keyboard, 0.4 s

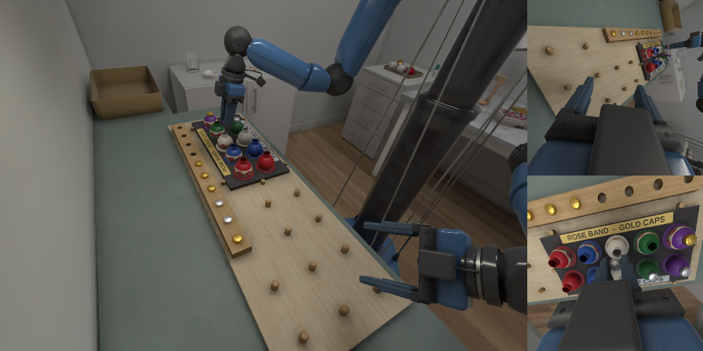R -93 381 694, -16 98 -8, -47 0 88, 23. L 202 345 209, -63 58 51, 13 -57 81, 75. Base. Camera 511, 4 66 75, 100 -7 0

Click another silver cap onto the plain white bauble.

R> d46 f4 w28 x23
